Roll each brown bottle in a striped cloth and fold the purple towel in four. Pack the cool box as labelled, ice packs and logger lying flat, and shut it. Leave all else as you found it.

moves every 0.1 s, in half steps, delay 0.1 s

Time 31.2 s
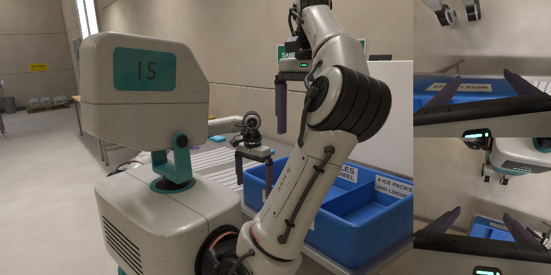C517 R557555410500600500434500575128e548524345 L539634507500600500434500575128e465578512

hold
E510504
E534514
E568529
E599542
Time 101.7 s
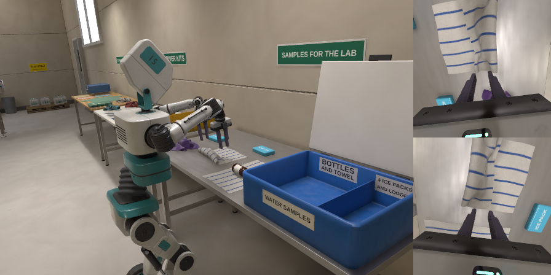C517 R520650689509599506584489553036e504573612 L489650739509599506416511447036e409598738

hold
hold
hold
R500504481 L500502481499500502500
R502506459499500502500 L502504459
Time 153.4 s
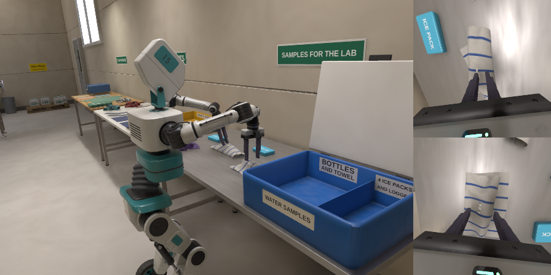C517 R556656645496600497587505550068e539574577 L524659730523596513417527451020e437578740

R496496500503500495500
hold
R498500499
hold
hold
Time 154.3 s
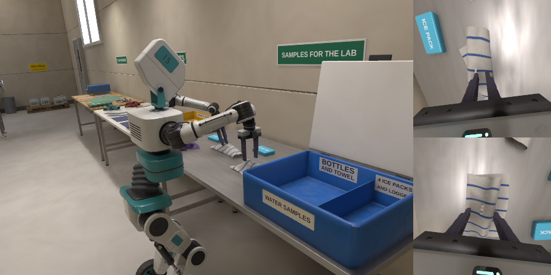C517 R554656645500600500587500550059e538572573 L523659730523596514417527451020e436578740

R491504499
R496502500
R498506499 L500506500
R500512500 L502512501
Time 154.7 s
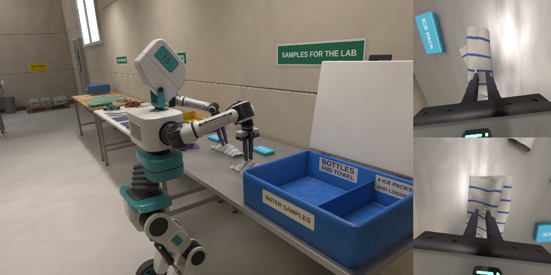C517 R551657645500600500587500550021e538572573 L523659730523596514417527451020e436578740

R500518500 L505518503
R502522501 L507522504
R508518505 L512516507
R517510511 L519506512
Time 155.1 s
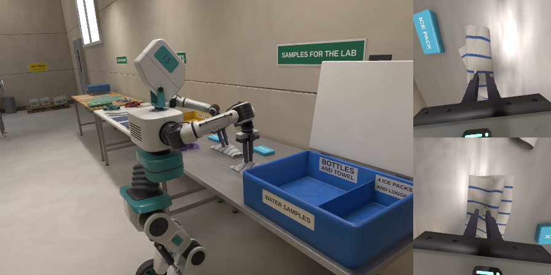C517 R551660645500600500587500550021e539574574 L524662730523596513417527451020e437580740

R525504516 L525500516
R532504520 L532500520
R536504522 L535500524
R536506522 L535498524
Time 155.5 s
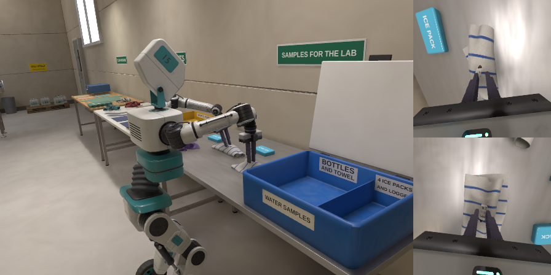C517 R557661648500600500587500550021e539576578 L529662734524596513417527451020e441582738

R536506522 L536498522
R537504523 L537496523
R537502523 L537494523
R537502523 L537496523
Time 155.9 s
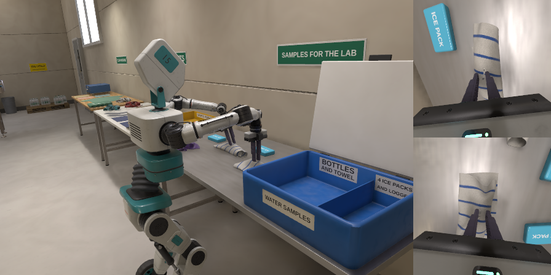C517 R565661653500600500587500550021e539579585 L537661738523596513417527451020e448584734

R537504523 L537496523
R536504522 L536496522
R524494515 L522490514
R510484506 L505480503
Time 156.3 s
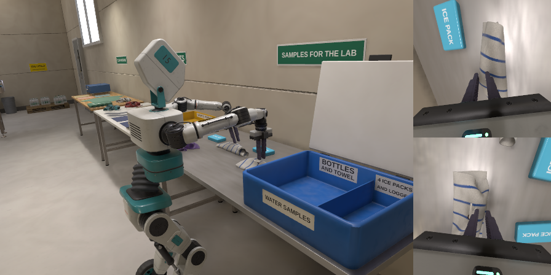C517 R573661658500600499587501550021e537582593 L545660743523596513417526451020e455587728

R501478503 L496476500
R497480501 L492482497501500498500
R498488499 L495492497
L498494499
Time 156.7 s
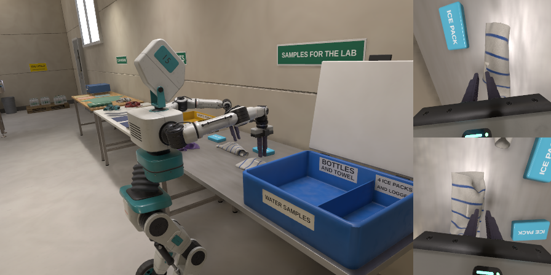C517 R574658659500600500587500550021e537581594 L545656743524596514417527451020e454585729

R500496500 L500496500
R500498500
hold
hold
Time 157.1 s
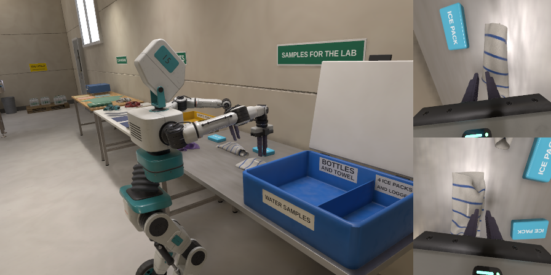C517 R574657659500600500587500550021e537581594 L545655743524596514417527452020e454584729

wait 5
R488502493502500497500 L488504493501500498500
R474502481505500492500e509470447 L473510483503500495500
R459502472508500486500 L456514475505500492500
R448504466511500483500 L446518469506500490500
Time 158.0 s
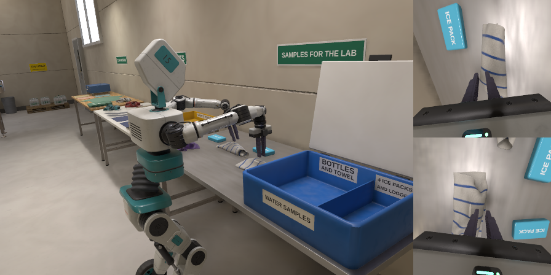C517 R571657657503600501587496550021e538578588 L542656742525596515417529452020e450583732

R449510468510500485500 L454520471505500492500
R458514476506500490500 L469522478503500495500e466490517
R480520487 L486524492
R497522498500498500500 L502524501500502500500
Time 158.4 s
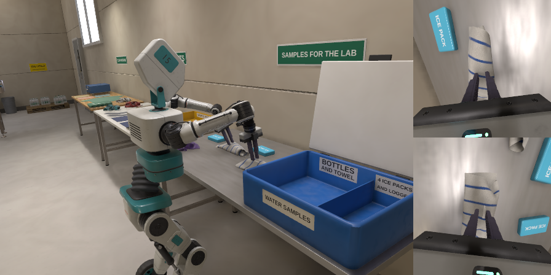C517 R561659650515599508585483549021e538572574 L533660736532593519420537453020e440581739

R508520505 L514518508
R517512511500500500500 L520508513
R525504516 L528498515
R531502519 L533496516
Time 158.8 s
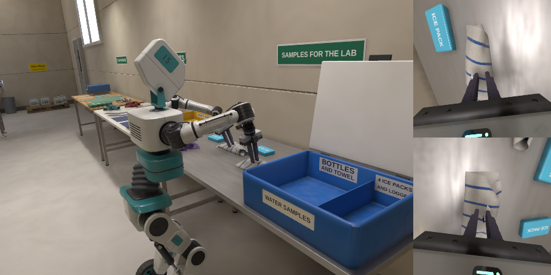C517 R562662651515598509585482549021e539574575 L535664737532593519420537454020e441582738

R536502522 L536496518
R537502523 L539496520
R537500523 L541494518
R537500523 L539494517
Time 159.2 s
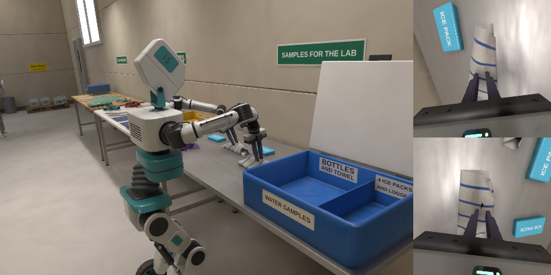C517 R570661656516598509585482549021e539576580 L542662741532593518420537454020e447584734

R537498523500500500497 L539494517
R539498524 L541494521
R539500524 L542494519
R536500522 L537492516
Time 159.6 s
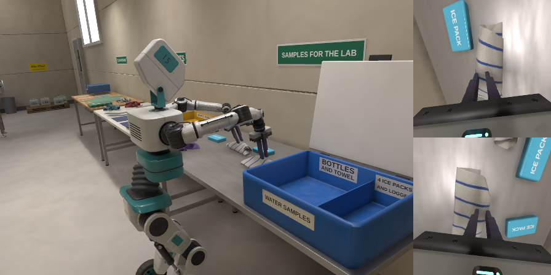C517 R578660661515599508585483549018e538579587 L551660745532593518419537454020e455587728

R521490515 L521488508
R506482506 L503482502
R498478499 L495478497
R498480496501500498503 L493482496
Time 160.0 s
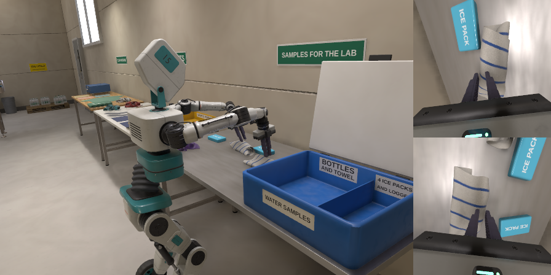C517 R582659664515599508585483549018e537581593 L556658746532593518419537454020e460588723

R498488499 L495492497
R498494499 L496496500
L498498499
hold
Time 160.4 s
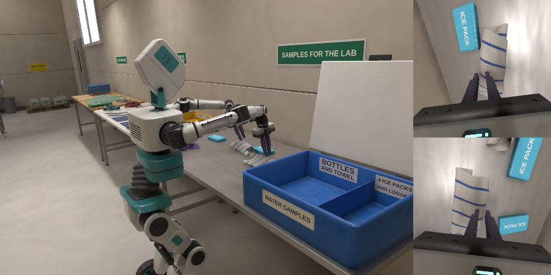C517 R582656663515598509585482549021e537579591 L554655746532593519419537454020e458586725

hold
hold
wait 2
R488504493502500497500 L500500500
R475508484504500493500e505476461
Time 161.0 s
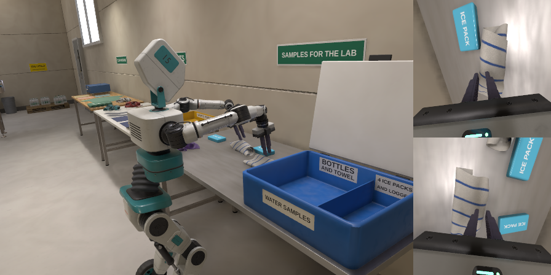C517 R582656663515598509585482549021e537579591 L554655746532593519419537454020e458586725

R461510476506500490500
R451514472508500486500
R462520478506500490500
R481522488
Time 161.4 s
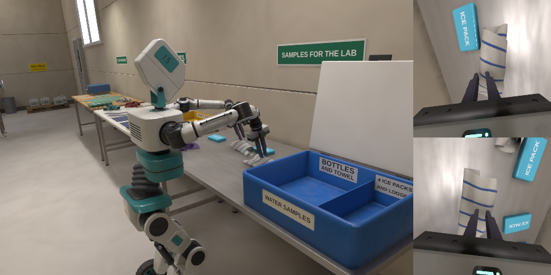C517 R574658659524596513583473548021e538574580 L554655746532593519419537454020e458586725

R497524501500500500500
R505524503
R514512508
R522502514
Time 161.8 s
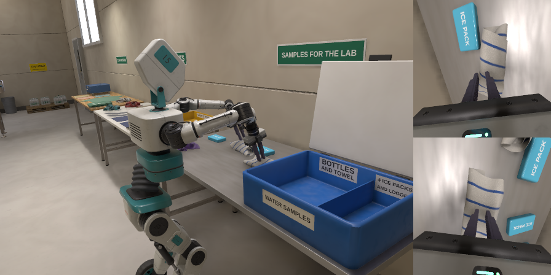C517 R572663658525596514583471548021e539575578 L554655746532593519419537454020e458586725

R529496518
R533496518
R535496519
R537496520
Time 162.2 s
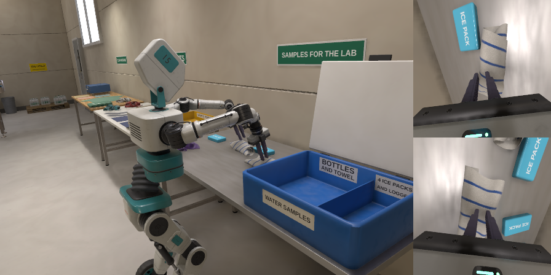C517 R578662661525596514583471548021e539577583 L554655746532593519419537454020e458586725

R536494522
R537494520
R535494519
R537494520
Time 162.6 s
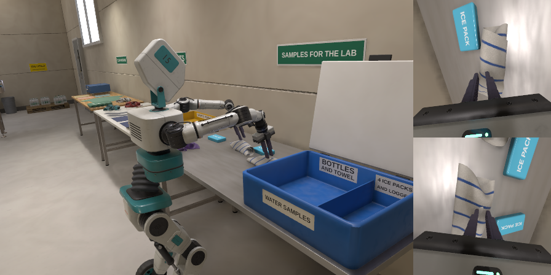C517 R586661665525596514583472548021e538581590 L554655746532593519419537454020e458586725

R538494522
R535494519
R518488509501500498500
R502480501
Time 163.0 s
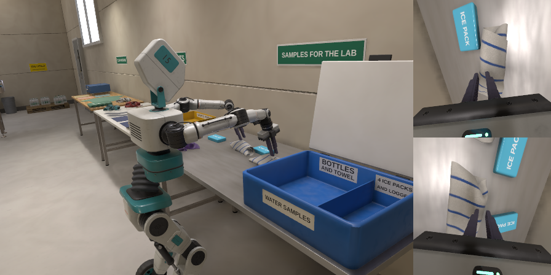C517 R594660670525596514583472548021e536585598 L554655746532593519419537454020e458586725

R495478497
R495484497
R498490496
R497494498
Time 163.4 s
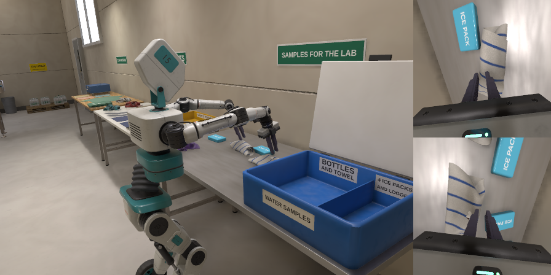C517 R594656669525596514583471548021e536583597 L554655746532593519419537454020e458586725

hold
R500500500
hold
hold
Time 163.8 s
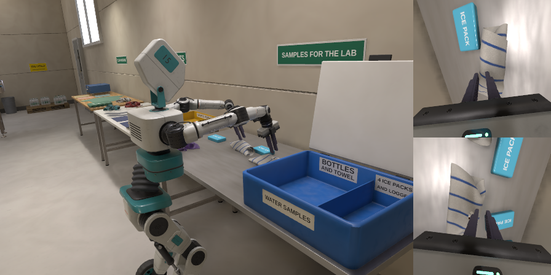C517 R593655669526596515583471548021e536582596 L554655746532593519419537454020e458586725

R487504494501500498500 L485490502499498502530
R472510488503500495500 L465480504497498505500
R457514478505500492500 L445470508496498507500
R449516476506500490500e508466439 L430466511495498508500
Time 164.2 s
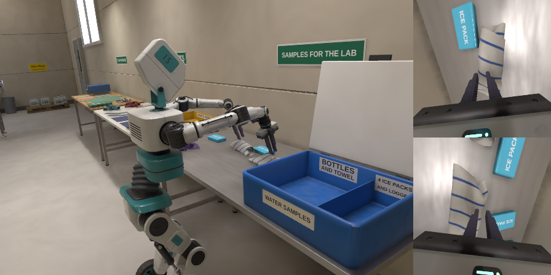C517 R591656668527595515582469548021e537580592 L551653746530594518419535453034e456584727

R462520481504500493500 L422468515495498508500
R481522493 L421474517495500508500
R497524501500498500500 L420482519495500508500
R505524503 L418486522495498508500
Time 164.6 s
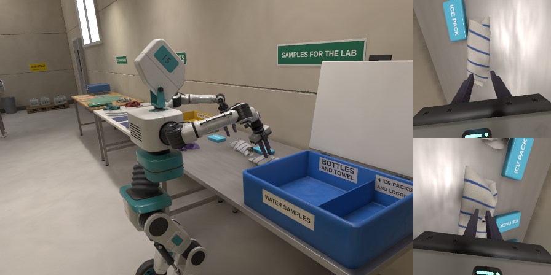C517 R583660664532593519580463546021e538576583 L535646749525596515418529451050e443579736

R515512510500500500500 L419488525495498508500e438488527
R524500515 L419488525495500508500e436488524
R530494516 L416490525496500507500e434492523
R534494517 L418492526496500507500
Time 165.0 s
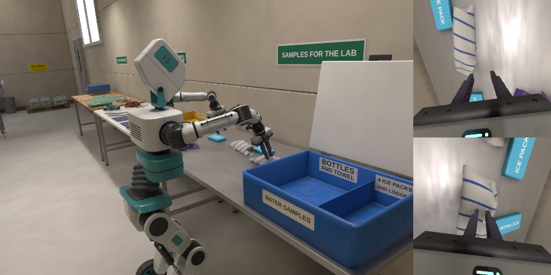C517 R586663666533593519580463547021e538579586 L517643755520597512417523449050e429576743

R536494518 L419492525496500507500
R536492518 L419490525496500507500
R538490519501500498497 L418490526496500507500
R534492517 L418490526496498507500
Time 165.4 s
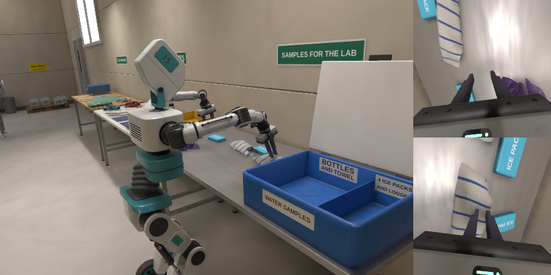C517 R594661670532593519580463547021e538583592 L499641760516598510416519449050e413576747

R521486508 L418490526496498507500
R503482499 L419490525496500507500
R493480496 L419490525496500507500
R492484495 L416490525496500507500
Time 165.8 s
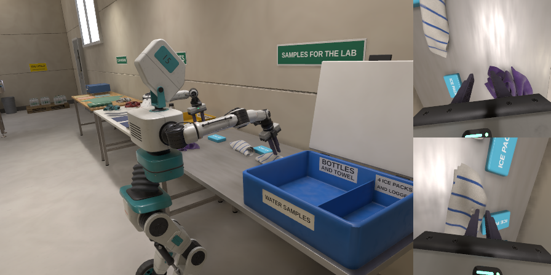C517 R598658672533593519580462547018e536584596 L481639766512599507416513448050e399578749

R496490495 L416492525497500508500
R497496498 L419490525497500508500e452506494
R500498500500500500503 L419490525496498507500
R500500500 L418490526496498507500
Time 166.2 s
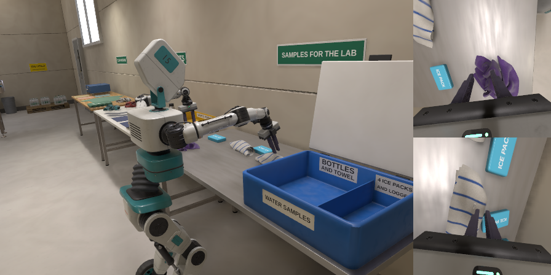C517 R597656671533593519580462547018e537582594 L463637772507600504415508448050e387581748

L418492526496500507500
L421490524496500507500
L433492520497500508500
L448494515499500506500
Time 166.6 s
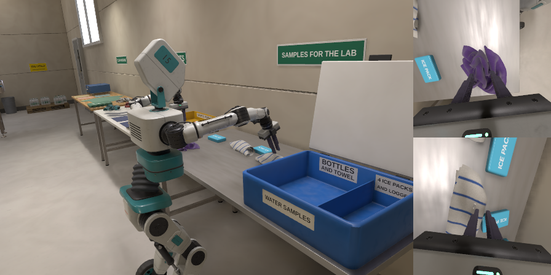C517 R597656671533593519580462547021e537582594 L445635777503600501415503447050e377585746

L469496509
L482498506
L493500503
hold
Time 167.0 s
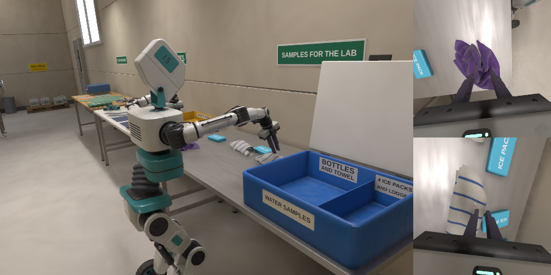C517 R597656671533593519580462547021e537582594 L437634780501600500415501447050e373587745

hold
R486488503500500504515 L500500500
R470474507502500508500
R451462514503500511500
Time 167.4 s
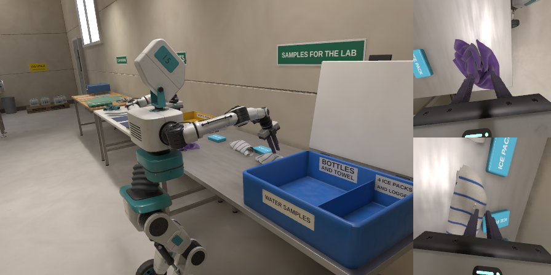C517 R596655671532593519581463547021e537581594 L437634780500600500415500447050e373587745

R437458518503502514500
R428462521505502515500
R425470522505500515500
R422478522504500517500
